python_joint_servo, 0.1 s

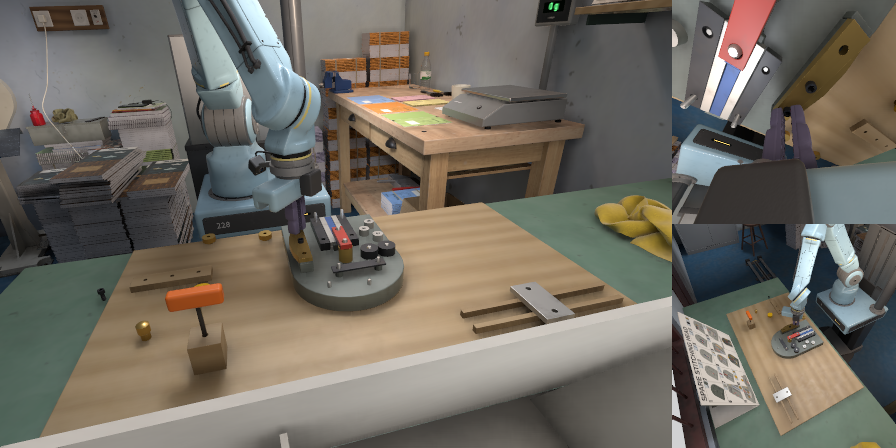R joints 11 29 32 124 -37 39 -18, 457 101 76, 0 1 -100, 74 -67 0, 8. Torso joints 507. Camera 1021 46 349, -88 19 -44, 23 97 -4
arm.servo_j([0.198, 0.510, 0.563, 2.156, -0.650, 0.687, -0.306])
arm.gripper.move(0.008)
torso.move(0.507)

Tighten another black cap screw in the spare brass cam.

arm.servo_j([0.091, 0.488, 0.429, 2.148, -0.535, 0.668, 0.091])
arm.gripper.move(0.000)
